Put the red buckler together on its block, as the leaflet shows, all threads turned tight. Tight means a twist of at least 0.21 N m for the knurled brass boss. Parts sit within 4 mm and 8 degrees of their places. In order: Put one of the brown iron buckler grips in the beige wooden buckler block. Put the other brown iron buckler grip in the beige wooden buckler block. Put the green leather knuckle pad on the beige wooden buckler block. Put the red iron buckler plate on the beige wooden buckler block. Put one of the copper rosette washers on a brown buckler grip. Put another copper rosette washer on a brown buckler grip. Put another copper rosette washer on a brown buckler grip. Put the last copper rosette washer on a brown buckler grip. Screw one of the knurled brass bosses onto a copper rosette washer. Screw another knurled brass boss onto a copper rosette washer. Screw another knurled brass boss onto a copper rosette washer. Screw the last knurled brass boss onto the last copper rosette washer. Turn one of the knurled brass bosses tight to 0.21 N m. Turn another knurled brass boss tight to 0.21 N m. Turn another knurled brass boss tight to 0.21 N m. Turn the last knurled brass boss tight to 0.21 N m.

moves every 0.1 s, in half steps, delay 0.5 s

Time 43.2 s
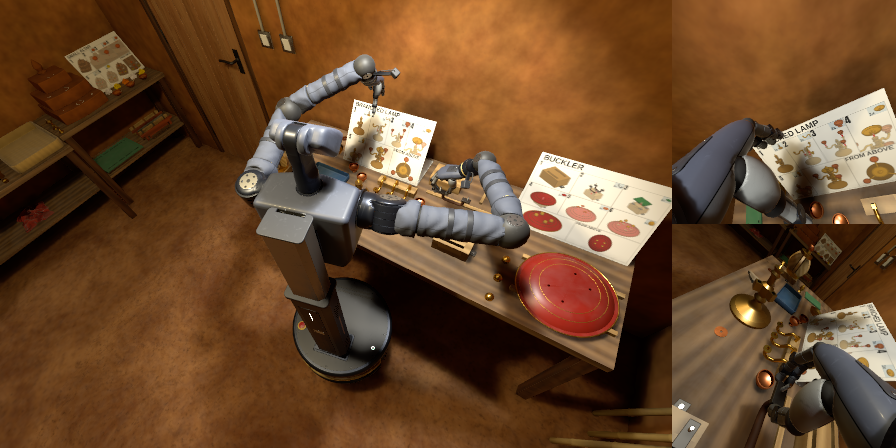C553 R577746469496600504417494555027t515526625i524569625m507569625r490543556l478542551e598690381 L520688543500600500468500405096t515512623i521394624m504394625r487393622l472396602e437669513

R494536442
R494528455
R495514473
R498504490
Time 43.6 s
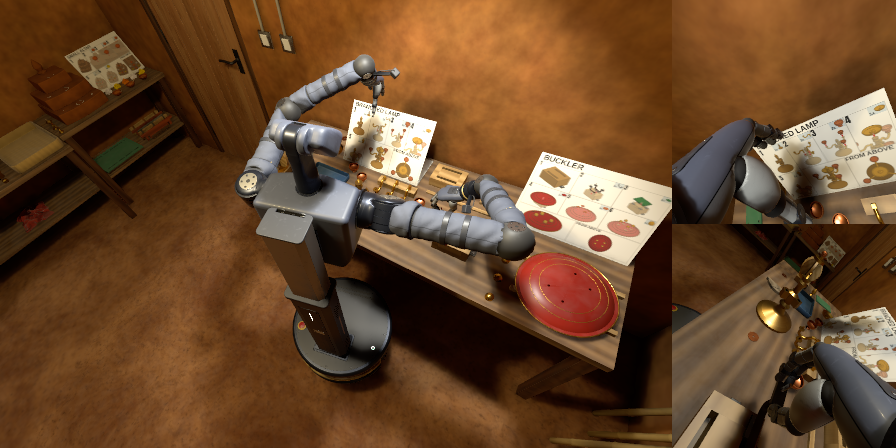C553 R574753447495600504417494555027t515526625i524569625m507569625r490543556l478542551e590676365 L520687543500600500468500405096t515512623i521394624m504394625r487393622l472396602e437669513

R500500500
hold
hold
R501506498
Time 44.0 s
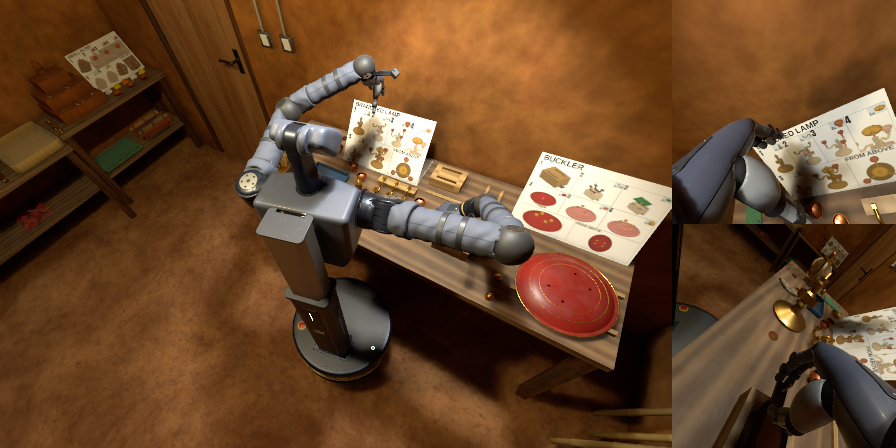C553 R572760436495600504417494555027t515526625i524569625m507569625r490543556l478542551e586671359 L520688543500600500468500405096t515512623i521394624m504394625r487393622l472396602e437669513

R503514499500498500500
R503518499
R500520500
R500520500
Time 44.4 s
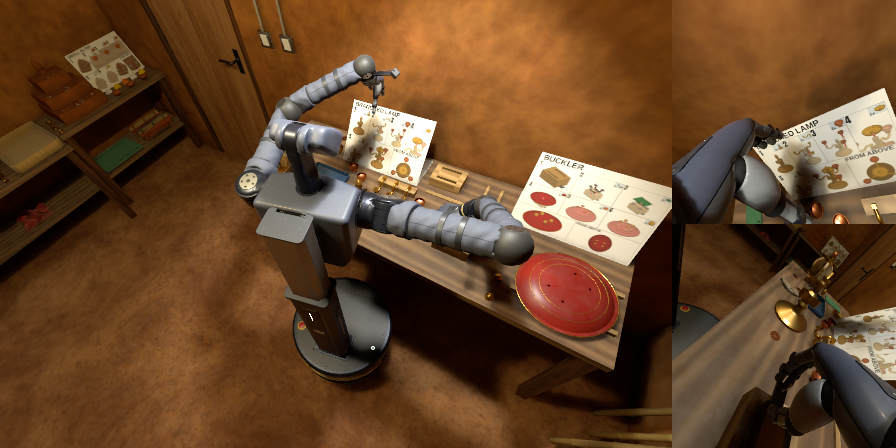C553 R572760435495600503417494555027t515526625i524569625m507569625r490543556l478542551e586671358 L520688543500600500468500405096t515512623i521394624m504394625r487393622l472396602e437669513

R500518500
R500518500
R500518500
R498520499
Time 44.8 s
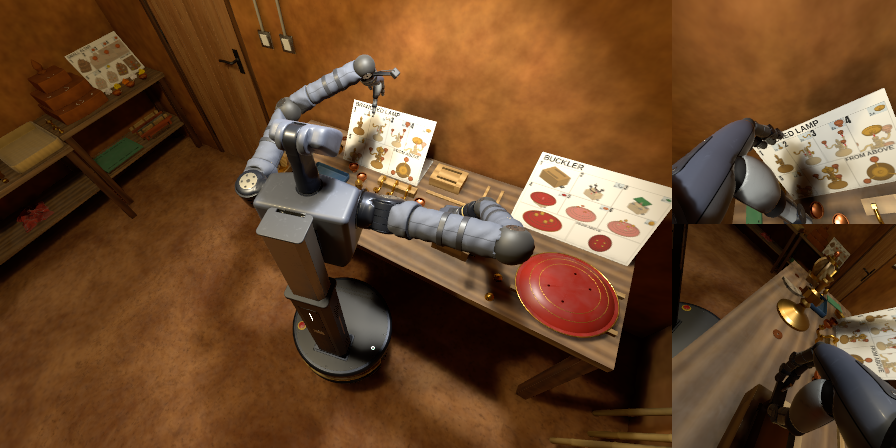C553 R573763435495600503416494555027t515526625i524569625m507569625r490543556l478542551e587672360 L520688543500600500468500405096t515512623i521394624m504394625r487393622l472396602e437669513

R498520499
R500518500
R500516500
hold
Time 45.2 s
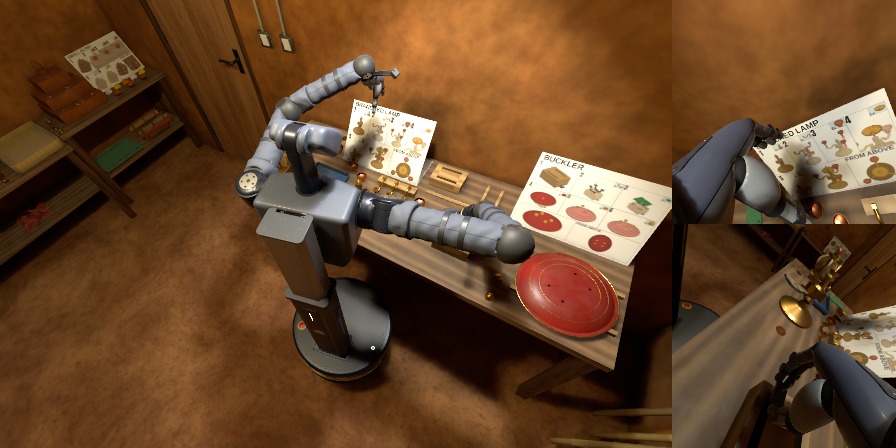C553 R573768435495600503416494555027t515526625i524569625m507569625r490543556l478542551e588673361 L520688543500600500468500405096t515512623i521394624m504394625r487393622l472396602e437669513

R500504500500500500500
hold
R500502500
R500500500
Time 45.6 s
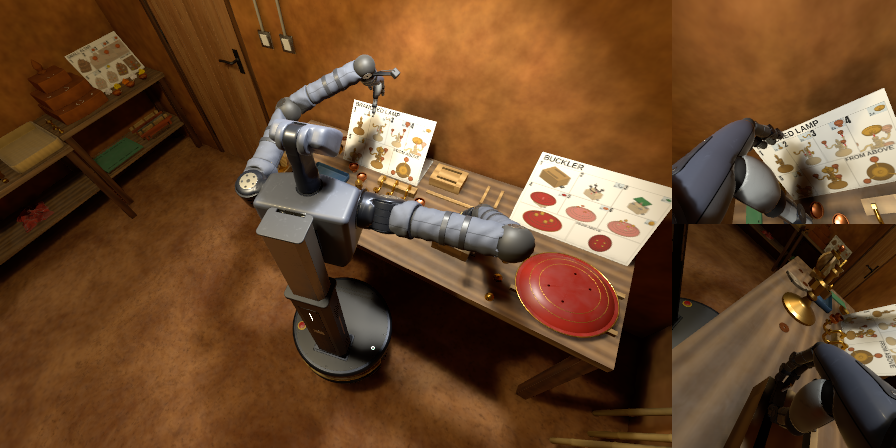C553 R573772435495600503416494555027t515526625i524569625m507569625r490543556l478542551e589675363 L520688543500600500468500405096t515512623i521394624m504394625r487393622l472396602e437669513

hold
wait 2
Rt502520494m499492498
Rt501510498i500496499m500496499
Rt500499500i500501500m501500500
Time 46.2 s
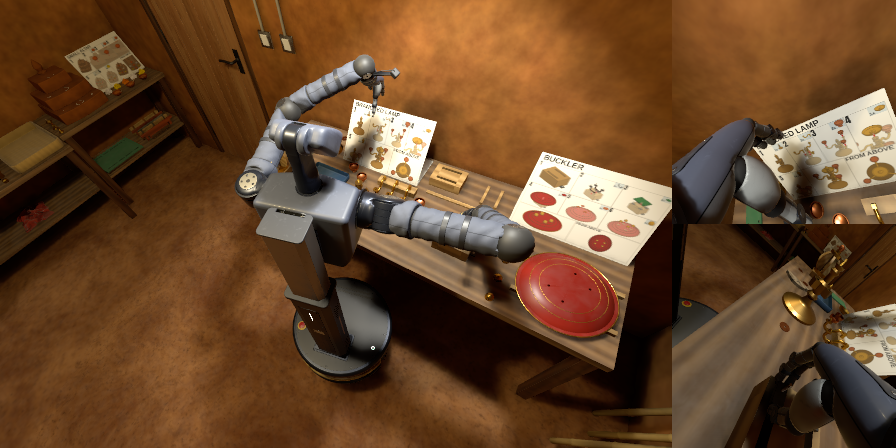C553 R573772435495600504417494555028t515526625i524569625m507569625r490543556l478542551e590676363 L520688543500600500468500405096t515512623i521394624m504394625r487393622l472396602e437669513

Rt500498500i500502500m500502500
Rt500498500i500503500m500503500
Rt500497500i500504500m500504500
Rt500493500i500505500m500507501r500498502l500499502
Rt500494500m500508501r500499503l501498503
Rt500497500m500502501r500498507l501498505
Rm500499500r500500504l501500504
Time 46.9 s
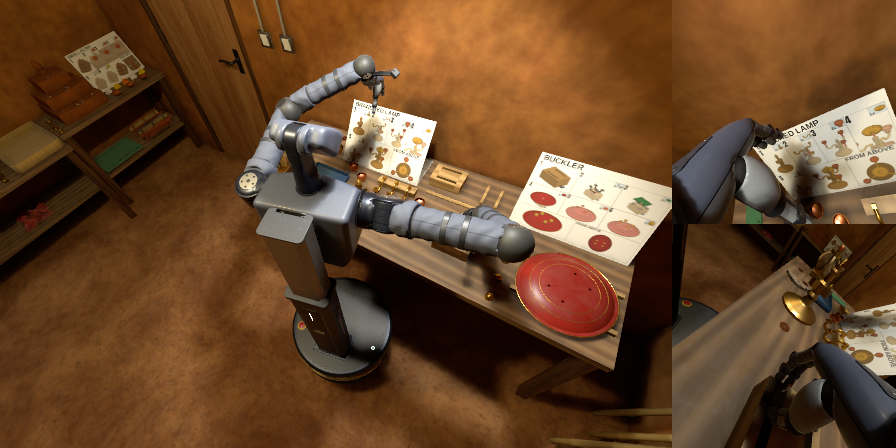C553 R573772435495600503417494555031t515523625i524570626m507569625r490543556l478542551e590676363 L520688543500600500468500405096t515512623i521394624m504394625r487393622l472396602e437669513

Rr500500504l500500502
R500486500r500500502l500500502
R500462500
R498436499r500500502l500500502
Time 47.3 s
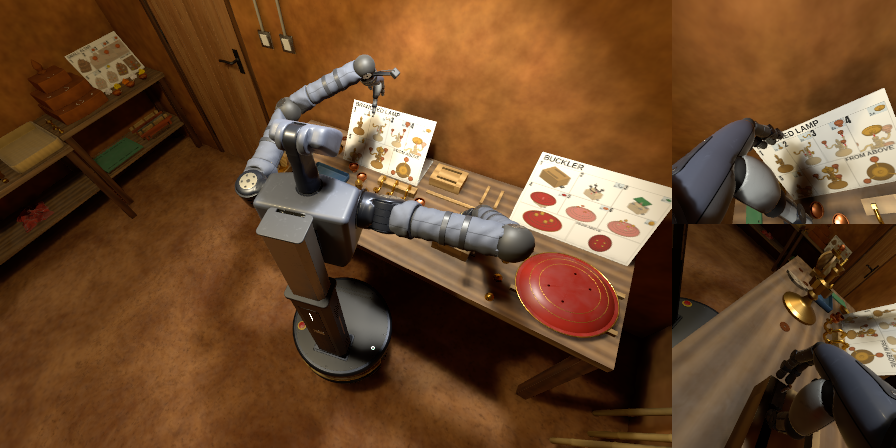C553 R573773435495600503416494555042t515518625i524575626m507576625r490542558l478540553e590676363 L520688543500600500468500405096t515512623i521394624m504394625r487393622l472396602e437669513

R498418499r500499502
R497412501
R499416502l501500501
R502430501
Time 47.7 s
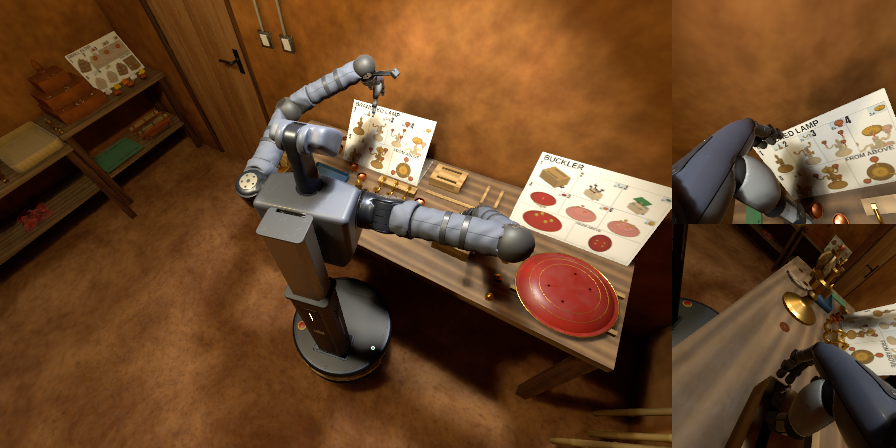C553 R573772435495600503416494555043t515518625i524576626m507575625r490542563l478540557e589675363 L520688543500600500468500405096t515512623i521394624m504394625r487393622l472396602e437669513

R500444500
R500464500
hold
hold
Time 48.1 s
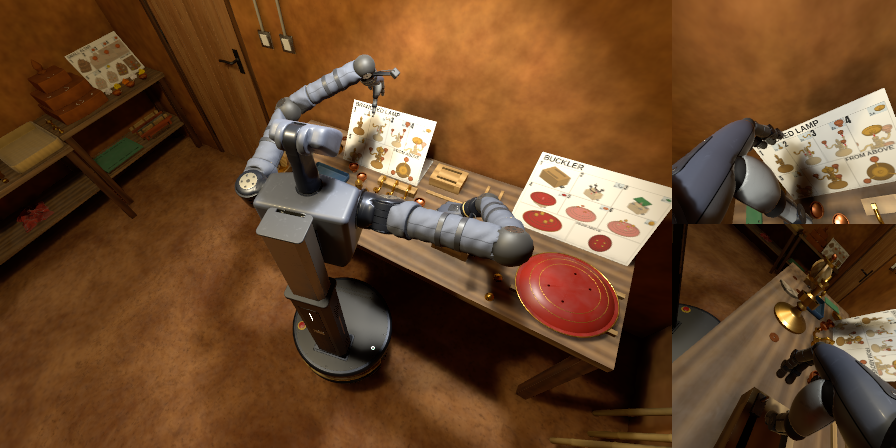C553 R572755435495600504416494555043t515518625i524576626m507575625r490541566l478540559e584669357 L520687543500600500468500405096t515512623i521394624m504394625r487393622l472396602e437669513

hold
hold
hold
B500500504
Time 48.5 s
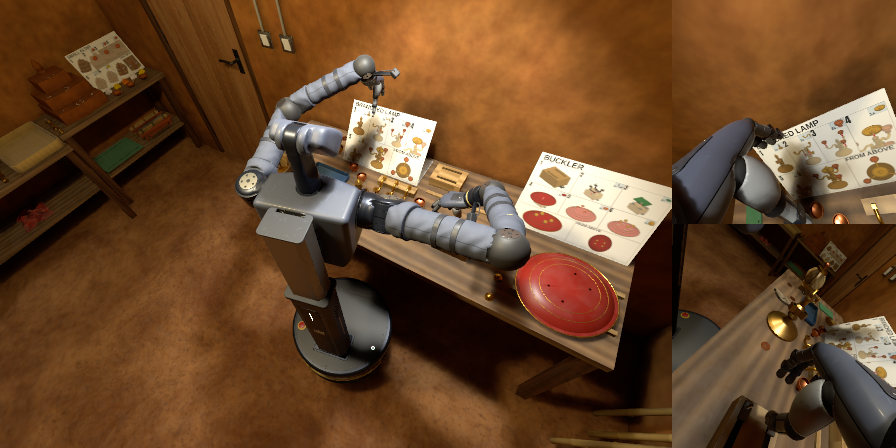C553 R573743435495600503416494555043t515518625i524576626m507575625r490540566l479540559e581666353 L520688543500600500468500405096t515512623i521394624m504394625r487393622l472396602e437669513

B500500512
B500500521
L497500503 B500500528
B500500535
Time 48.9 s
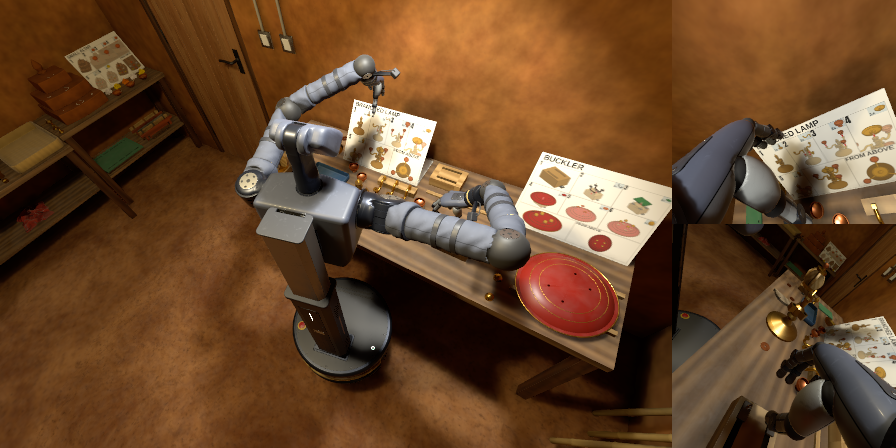C553 R573743435495600503416494555043t515518625i524576626m507575625r490540566l479540559e581666353 L520688543500600500468500405096t515512623i521394624m504394625r487393622l472396602e437669513

R497498501 B500500542
L498500499 B500500549
R499500502 B500500555
L497500501 B500500561
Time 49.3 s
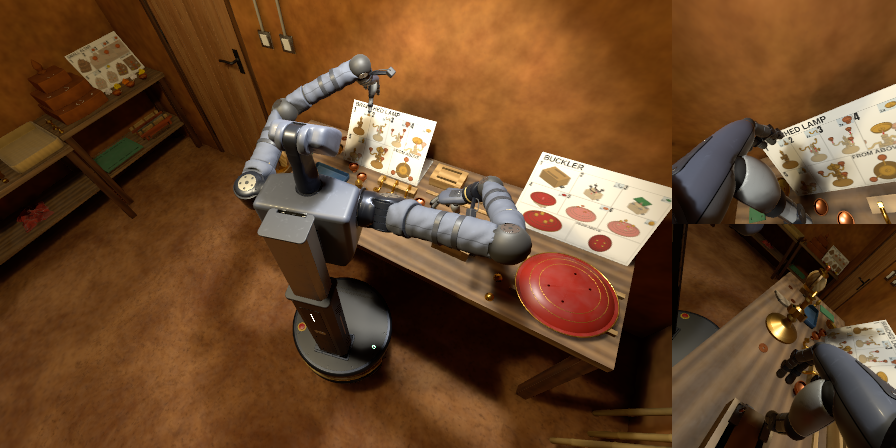C553 R571743440495600503414494551043t515518625i524576626m507575625r490540566l479540559e582666357 L514688545500600500472500404096t515512623i521394624m504394625r487393622l472396602e433669513

L497500501 B500500566
B500500571
B500500574
B500500578
